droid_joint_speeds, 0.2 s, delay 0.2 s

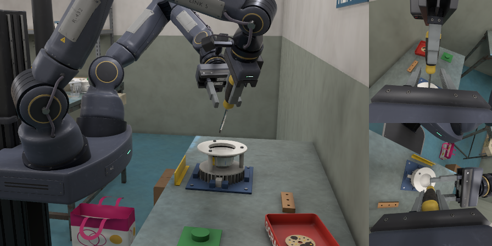R joints -37 42 -46 77 40 89 148, 484 -58 252, -24 52 -82, -32 75 57, 29. L joints 24 34 51 113 -7 14 -50, 471 -28 227, 32 -75 -58, -92 -39 0, 48. Torso joints 504. Base. Camera 543 -1013 415, -17 95 -24, 98 18 0

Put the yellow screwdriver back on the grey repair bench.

[0.00, 0.00, 0.00, 0.00, 0.00, 0.00, 0.00, 1.00, 0.01, 0.01, 0.00, 0.02, 0.00, -0.05, 0.00, 0.92, 0.000, 0.000, 0.000, 0.00]
